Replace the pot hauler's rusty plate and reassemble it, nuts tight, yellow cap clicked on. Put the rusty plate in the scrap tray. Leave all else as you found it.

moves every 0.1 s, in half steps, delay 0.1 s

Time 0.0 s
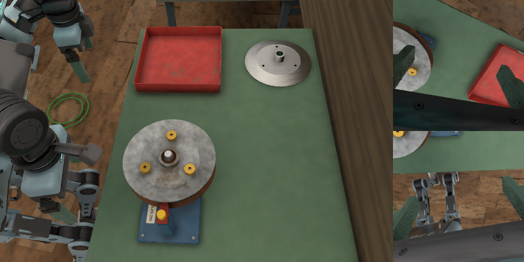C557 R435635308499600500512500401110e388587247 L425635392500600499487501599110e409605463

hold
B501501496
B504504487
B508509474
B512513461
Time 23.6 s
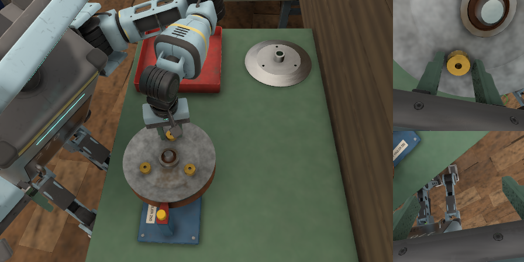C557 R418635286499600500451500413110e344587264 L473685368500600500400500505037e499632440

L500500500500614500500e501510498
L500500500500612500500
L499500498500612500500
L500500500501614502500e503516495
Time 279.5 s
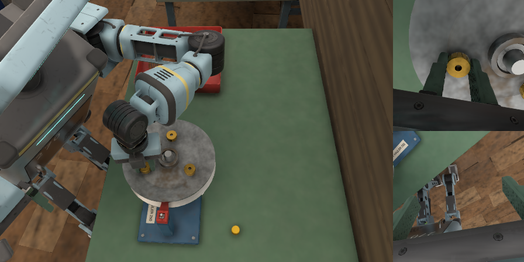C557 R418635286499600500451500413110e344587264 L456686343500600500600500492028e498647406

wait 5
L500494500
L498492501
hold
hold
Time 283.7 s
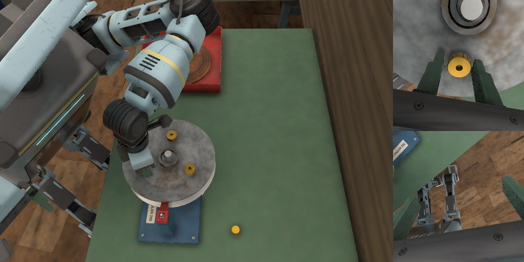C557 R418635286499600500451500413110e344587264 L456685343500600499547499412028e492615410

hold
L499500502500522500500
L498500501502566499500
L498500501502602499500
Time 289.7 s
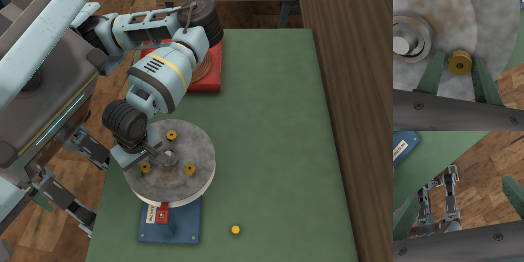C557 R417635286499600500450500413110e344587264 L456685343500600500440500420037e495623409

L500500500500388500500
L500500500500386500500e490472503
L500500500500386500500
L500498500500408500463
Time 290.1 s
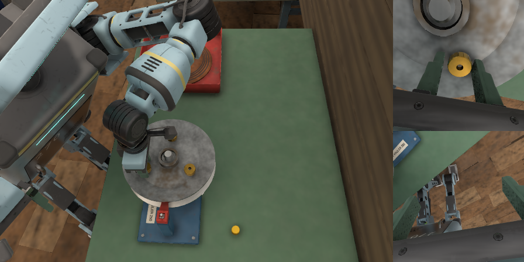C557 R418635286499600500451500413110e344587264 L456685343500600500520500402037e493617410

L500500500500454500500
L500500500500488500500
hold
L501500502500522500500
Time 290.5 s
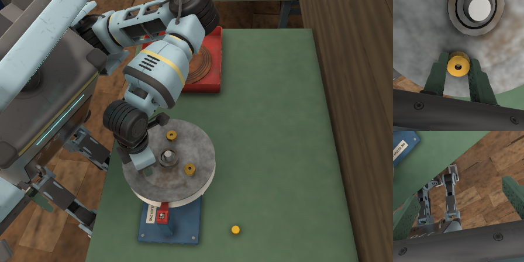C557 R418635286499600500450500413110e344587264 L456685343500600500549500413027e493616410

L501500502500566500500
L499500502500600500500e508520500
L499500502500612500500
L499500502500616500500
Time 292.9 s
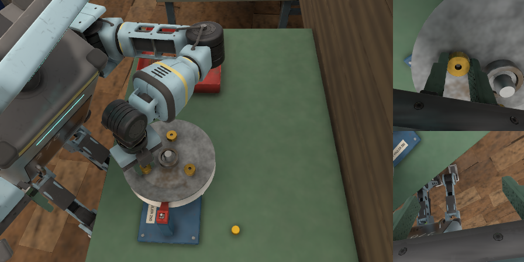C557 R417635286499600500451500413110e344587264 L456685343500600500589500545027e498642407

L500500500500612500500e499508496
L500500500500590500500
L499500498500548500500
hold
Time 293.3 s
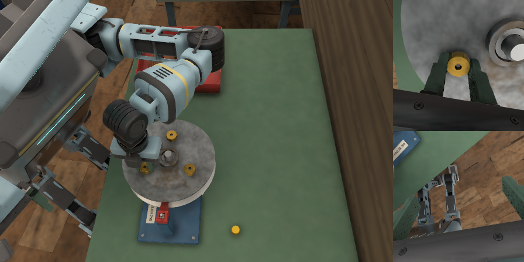C557 R418635286499600500450500413110e344587264 L456685343500600500597500475027e498644406

hold
hold
L499500498500500500510
hold
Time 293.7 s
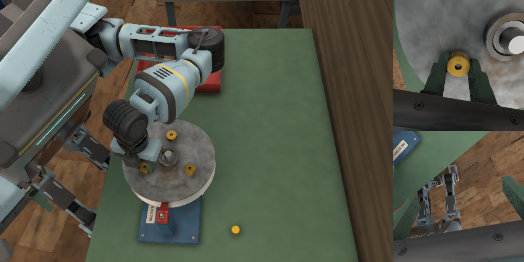C557 R418635286499600500451500413110e344587264 L456685343500600500596500472031e498644406

hold
hold
L501500502500478500500
L501500502500432500500
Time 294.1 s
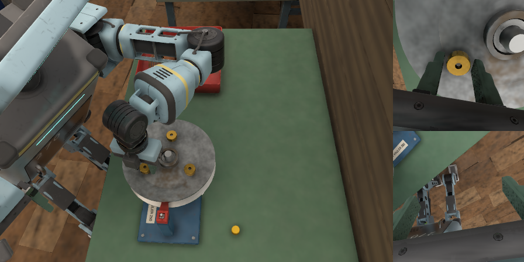C557 R418635286499600500450500413110e344587264 L456685343500600500598500479037e498643406

L500500500500398500500
L500500500500388500500e499480502
L500500500500386500500
L500500500500386500500
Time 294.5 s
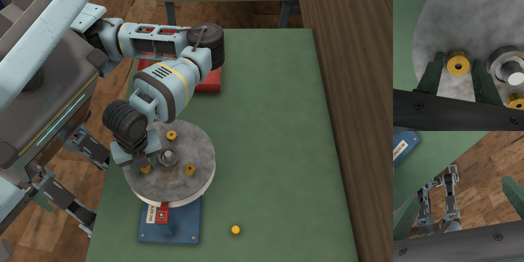C557 R417636286499600500450500413110e344587264 L456685343500600500583500555037e498640407

L500500500498386501500
L500500500500386500500e499480504
L501500502500386500500
L500498500500386500500
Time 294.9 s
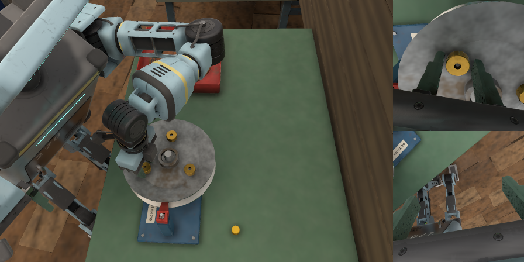C557 R418635286499600500451500413110e344587264 L456685343500600499513501599037e498637408

L500500500500386500500
L500500500500386500500e496480501
L500500500498386501500
L500500500500384500500
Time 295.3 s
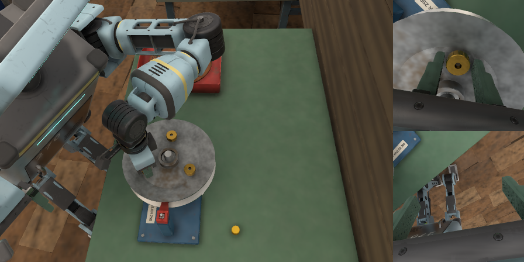C557 R417636286499600500450500413110e344588264 L456685343500600500434501575037e497633408

L500500500500386500500
L500500500500386500500e497478505
L500500500500386500500
L500500500500386500500
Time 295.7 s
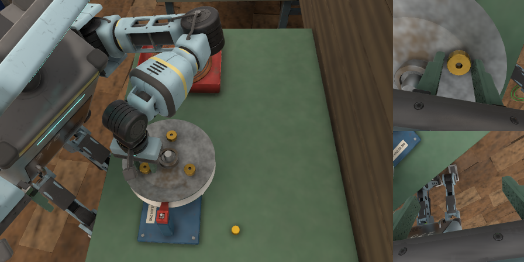C557 R418635286499600500451500413110e344587264 L456685343500600500400500499037e497629408

L500500500500386500500e495476504
L500500500500386500500
L500500500500386500500
L501500502500386500500
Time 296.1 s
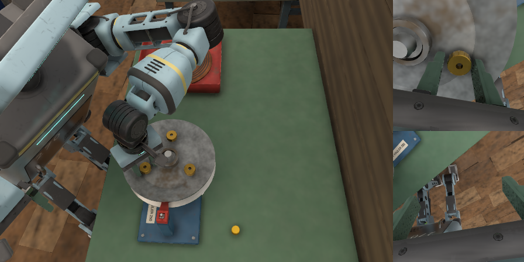C557 R417635286499600500450500413110e344587264 L456685343500600500435500424037e496625409

L500500500500406500463e492476502
L500500500500452500500
hold
hold
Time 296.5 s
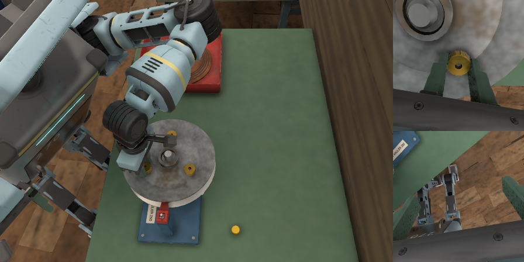C557 R417635286499600500450500413110e344587264 L456685343499600500473499404027e494622409

L502500501500522500500
L502500501499566498500
L502500501499600498500
L501500502500612500500
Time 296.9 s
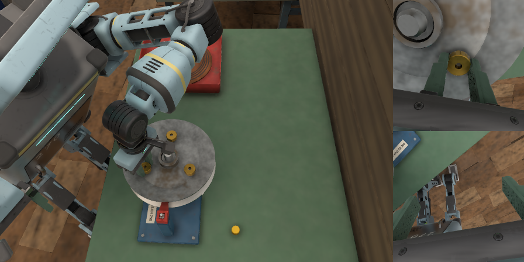C557 R417635286499600500450500413110e344587264 L456685343500600500436500423027e495625409

L501500502500614500500
L501500502500616500500e503516497
L501500502500614500500
L501500502500614500500
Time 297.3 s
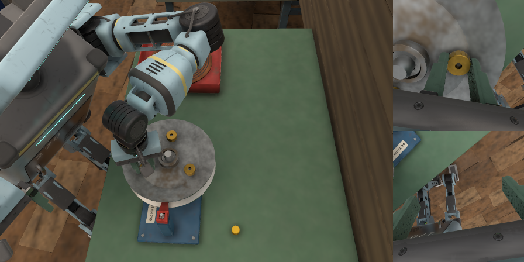C557 R418635286499600500451500413110e344587264 L456685343500600500400500497027e497629408

L501500502500614500500
L501500502500614500500
L501500502500614500500e501514498
L500500500500614500500
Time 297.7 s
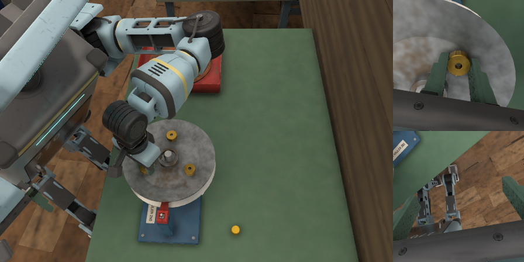C557 R418636286499600500450500413110e344587264 L456685343500600500432500574027e497634408

L500498500500612500500
L500498500500612500500
L499498502500614500500e502512501
L499498502500614500500
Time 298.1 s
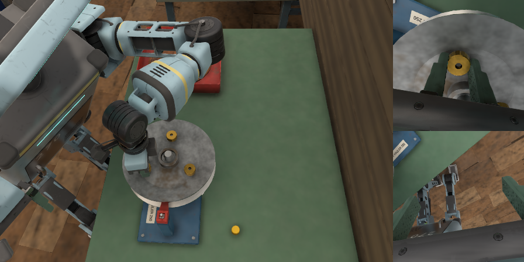C557 R418635286499600500451500413110e344587264 L456685343500600500510500599027e498637407

L499498502500614500500
L499498502500614500500
L499498502500612500500e502512501
L499498502500614500500
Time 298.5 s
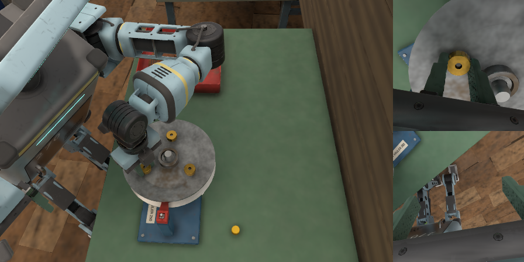C557 R418636286499600500450500413110e344587264 L456685343500600499580500559027e498641407

L499498502500596500500
L501498502500554500500
hold
hold
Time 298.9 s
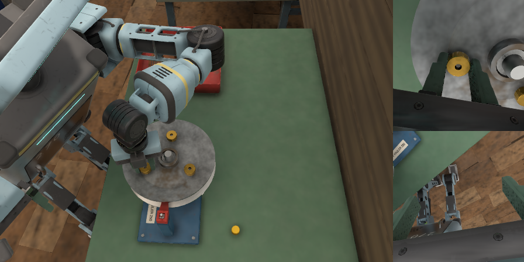C557 R417635286499600500451500413110e344587264 L456685343500600499598500521029e498643407

L500500500500504500511
hold
hold
hold
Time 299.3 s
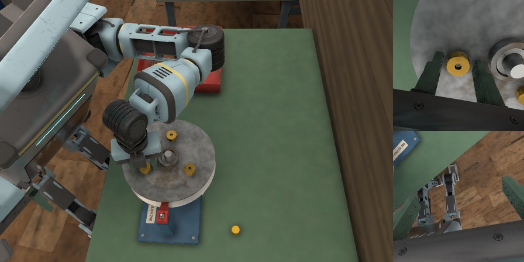C557 R418635286499600500450500413110e344587264 L456685343500600499598500520040e498643407

L500498500
L500484500
L503468497500496500500
L536466479500470500500
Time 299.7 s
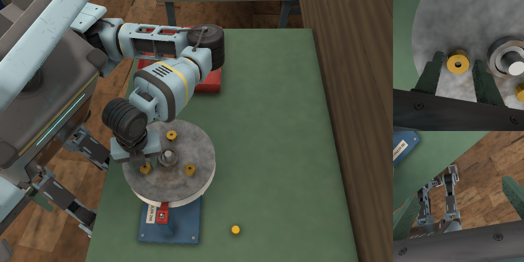C557 R418635286499600500451500413110e344587264 L457682343500600499598500521040e498641407

L575474457500440500500e499478502
L602486443500424500500e497484497
L611494436500420500500e494486485
L614498435499418498500e490492474
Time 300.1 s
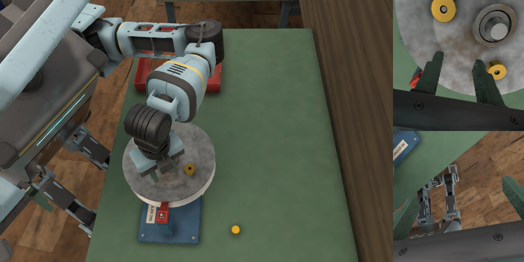C557 R418635286499600500451500413110e344587264 L476678332499600499575501566040e497637405

L614502435499418498500
L613516436499414498500
L609532437499408498500
L596562445499400498500
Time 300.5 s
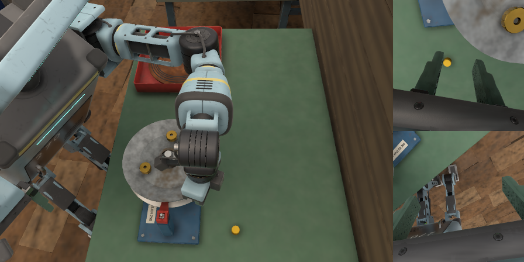C557 R418635286499600500450500413110e344587264 L500681319499600500520500598040e493638394

L580588454499394498500
L557610467499396498500
L536618479497404497500
L518608489497424497500
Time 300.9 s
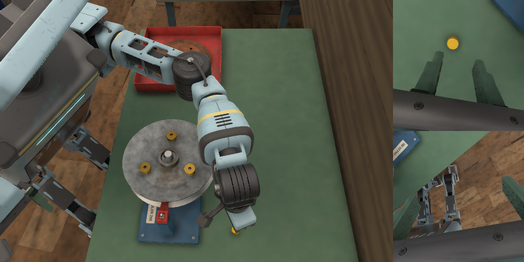C557 R418635286499600500451500413110e344587264 L514702312500600500446500584040e489649384

L507584494498446499500
L501550498499470498500
hold
hold
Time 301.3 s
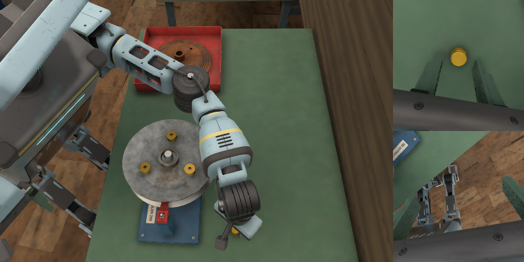C557 R418635286499600500451500413110e344587264 L515714311501600500426501567040e488655383

hold
L500500500
hold
L500502500
L500504500
hold
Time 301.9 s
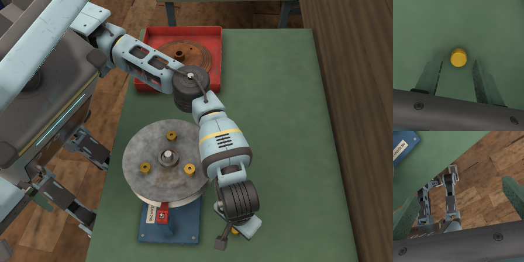C557 R417635286499600500450500413110e344587264 L515715311501600499426501568040e488655383

hold
hold
L499516498
L500530500
L500524500
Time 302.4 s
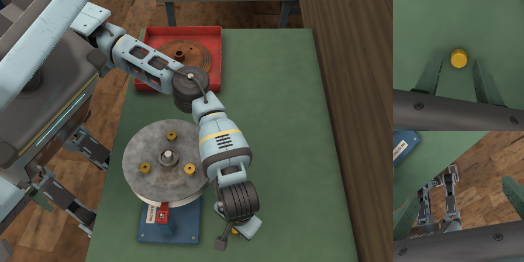C557 R417635286499600500450500413110e344587264 L515717311501600499426501568040e487657383

L502508499500500500460
hold
hold
hold
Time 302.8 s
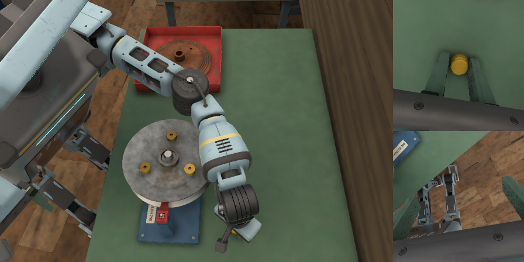C557 R417635286499600500450500413110e344587264 L515719311501600499426501568021e487657382

L500498500
L500486500
L500468500
L498436501501510502500
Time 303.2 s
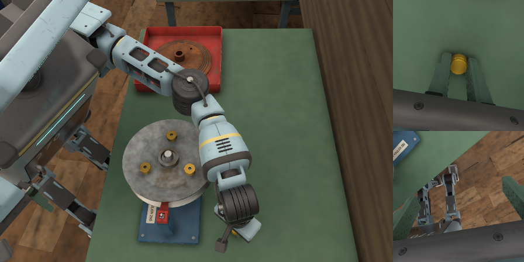C557 R418635286499600500450500413110e344587264 L515717311501600499426501568020e487656383

L494408502501520502500
L484390501500526500500
L471386500500528500500
L452392499502532499500
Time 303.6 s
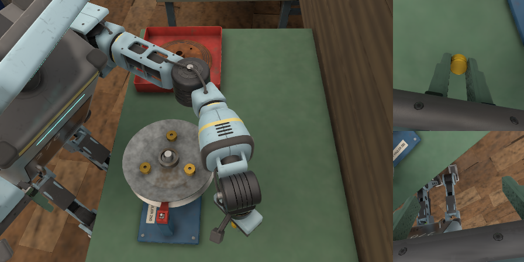C557 R418635286499600500451500413110e344587264 L512697311501600499438501578020e489644385

L432404501502534501500
L409428504501534502500
L395452504501532502500
L384476503501528502500
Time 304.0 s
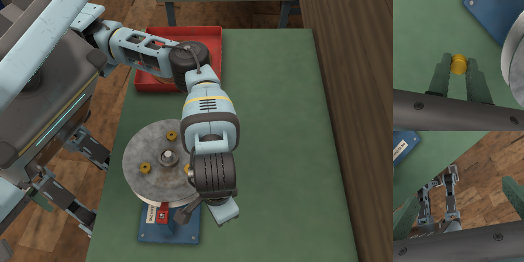C557 R417635286499600500450500413110e344587264 L496678311500600499459501591020e489636387

L384490503501524502500e494488495
L401498502501520502500
L425500501501514502500
L458500500501508502500
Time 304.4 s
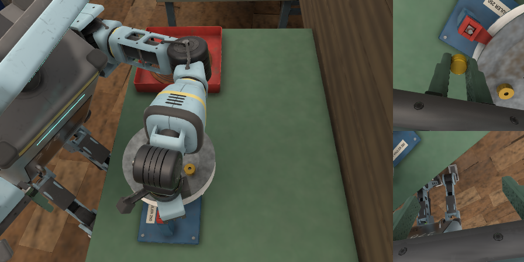C557 R417635286499600500450500413110e344587264 L473675312500600500476500597020e488634385

hold
hold
hold
L496516499
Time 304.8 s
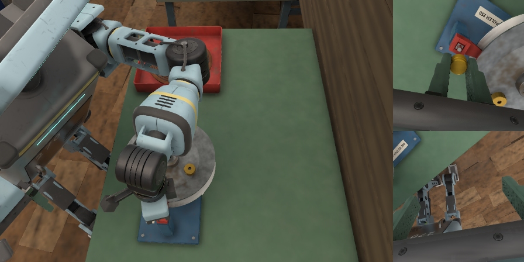C557 R418635286499600500451500413110e344587264 L470675311500600500478500597020e488634385

L491532498
L494536500
L498534499
L500540500
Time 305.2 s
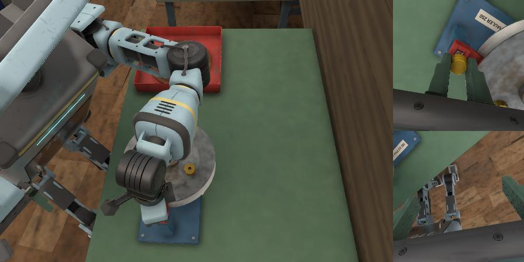C557 R418635286499600500451500413110e344587264 L469681311500600500478500597020e488638385

L498544501
L500528500
hold
hold
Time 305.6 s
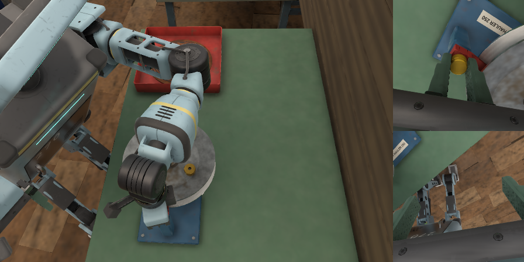C557 R417635286499600500451500413110e344587264 L469685311500600499477501597020e489639385

hold
L500514500
L500500500
L500498500
hold
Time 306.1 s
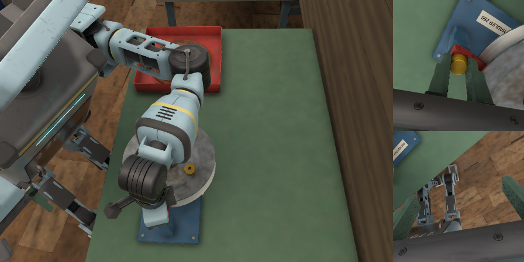C557 R418636286499600500450500413110e344588264 L469685311500600500477500597020e489639385

hold
hold
L500498500500500500515
hold
L500498500
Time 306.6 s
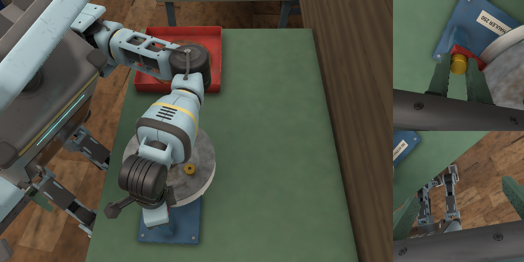C557 R418635286499600500450500413110e344587264 L469685311500600499477501597034e489639385

hold
L500496500
L500480500
L500460500500498500500
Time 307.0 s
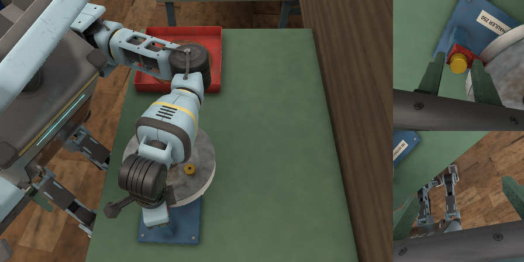C557 R418635286499600500451500413110e344587264 L469683311500600499477500597035e488638385

L501430504500494500500
L503406512500492500540
L509402539500490500540e502428535
L514416571502490499540e515430566
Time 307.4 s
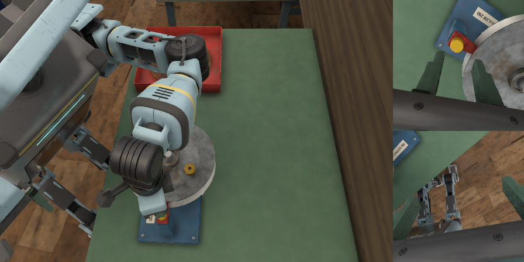C557 R417635286499600500450500413110e344587264 L470665315500600499472501596052e488627388

L521446600502490499528e529452592
L523476616501490502500e533464611
L526490624501492502500e531480622
L524494624501492502500e528500623
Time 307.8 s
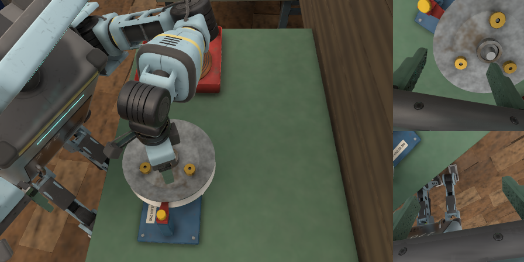C557 R418635286499600500451500413110e344587264 L474657339500600499466501594080e494619411

L524494624501492502500e521512621
L526494624502492499500e510512620
L526494624502492499500e500514623
L524494624502492501500e492520623
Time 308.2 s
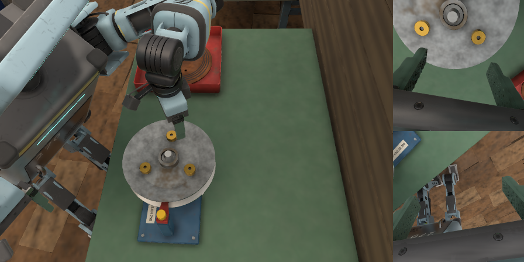C557 R418636286499600500450500413110e344587264 L479656366500600499460501592080e496621438

L524494624501492502500e482524624
L526496624500490500500e472528619
L525494622502492499500e465530614
L524494618502492501500e459532602
